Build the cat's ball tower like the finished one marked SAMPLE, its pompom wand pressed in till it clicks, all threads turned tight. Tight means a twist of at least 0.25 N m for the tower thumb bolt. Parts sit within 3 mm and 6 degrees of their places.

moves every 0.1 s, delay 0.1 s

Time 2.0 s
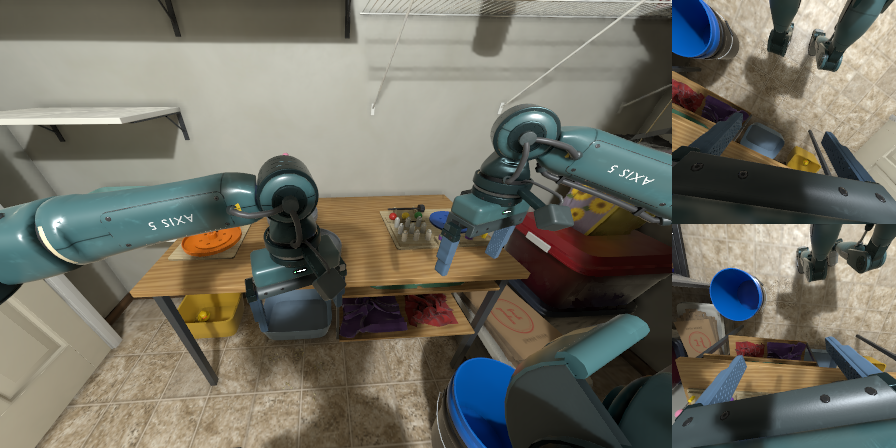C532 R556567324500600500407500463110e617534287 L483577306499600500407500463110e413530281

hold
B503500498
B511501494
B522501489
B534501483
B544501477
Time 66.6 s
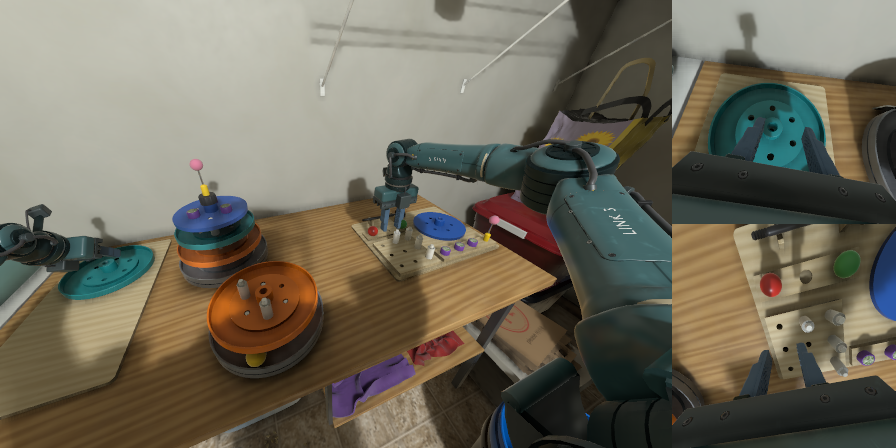C532 R540591389500600500593500537035e576527323 L342595363484571568597500524052e380551256

R511511512
R504505505
hold
hold
R500500500
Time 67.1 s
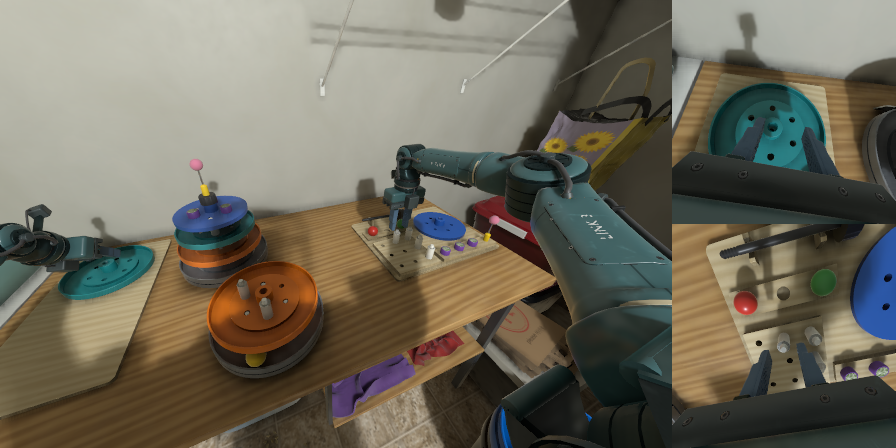C532 R546595395500600500593500537035e573531325 L342595363484571568597500524052e380551256

hold
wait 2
R500508500500500501500
R500516500
R501520500
R500516500
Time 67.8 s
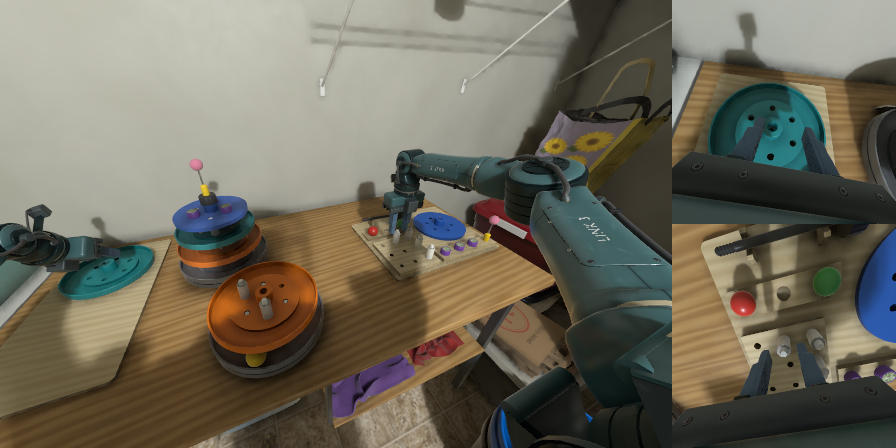C532 R546599395500600500593500537035e573532325 L342595363484571568597500524052e380551256

R500509500
hold
hold
R500500500
R500500500500500500478
hold
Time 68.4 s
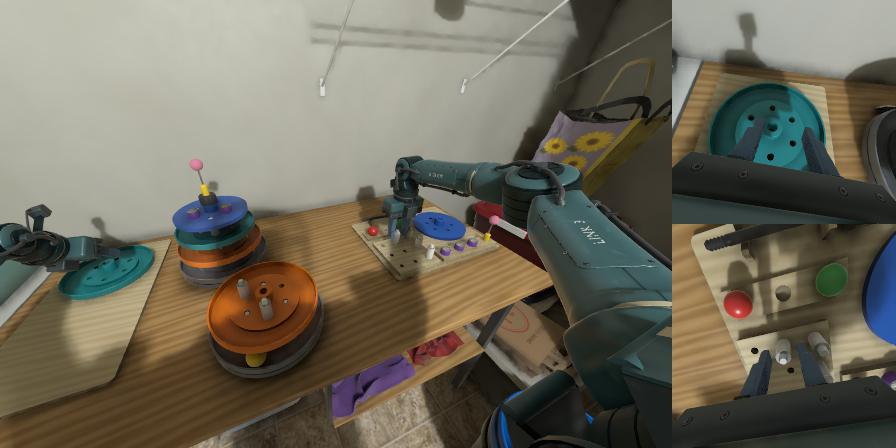C532 R546602395500600500593500537035e573534325 L342595363484571568597500524052e380551256

hold
hold
R500498500
R499489499
R495478496
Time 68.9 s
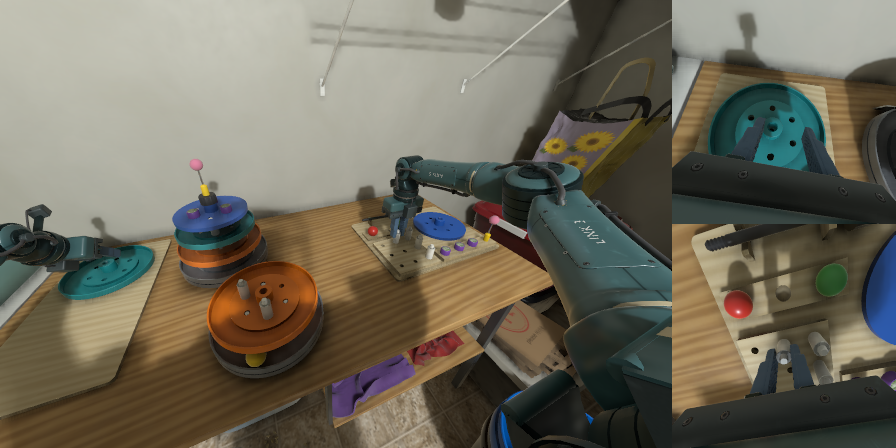C532 R546602395500600500593500537018e573534325 L342595363484571568597500524052e380551256

R482474487e504480496
R468477476e505478495
R458483469e503483496
R456489467
R454491466
